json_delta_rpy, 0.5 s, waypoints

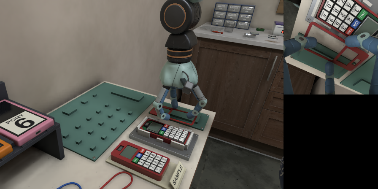R 336 -52 45, -11 -1 -99, 99 -5 -11, 55, tips 0 -34 139, 32 16 137, -33 16 137. Base. Camera 252 431 345, 33 -82 -46, -92 -40 6

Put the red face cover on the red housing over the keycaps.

{"arm": {"position": {"x": 3.7, "y": 57.1, "z": -4.8}, "rotation": {"roll": 0.6, "pitch": -0.7, "yaw": 0.0}, "grip": 0.29, "thumb": {"thumb_x": 0.0, "thumb_y": -0.1, "thumb_z": 0.5}, "index": {"index_x": -7.1, "index_y": -1.2, "index_z": -2.3}, "middle": {"middle_x": 7.1, "middle_y": -1.1, "middle_z": -2.3}}, "base": {"forward": -0.2, "left": -0.2, "turn_left": 0.0}}
